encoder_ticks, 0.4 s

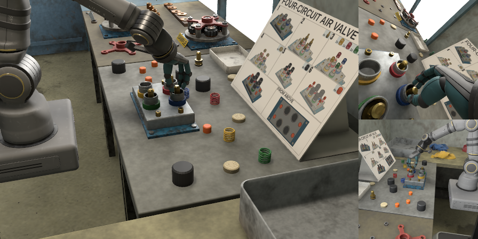R joints 12 3 -6 119 45 41 -79, 460 -36 89, 1 0 -100, 86 51 1, 24, tips 13 19 104, 20 56 106, 6 56 105. Torso joints 509. Base. Camera 201 -1030 562, 22 84 -49, 96 -27 -2
2182,2086,1978,3399,2560,2509,1145,24,13,19,104,20,56,106,6,56,105,509,0,0,2048

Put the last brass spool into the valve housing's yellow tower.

2180,2079,1978,3391,2547,2518,1164,35,13,15,104,20,64,105,6,63,105,509,0,0,2048
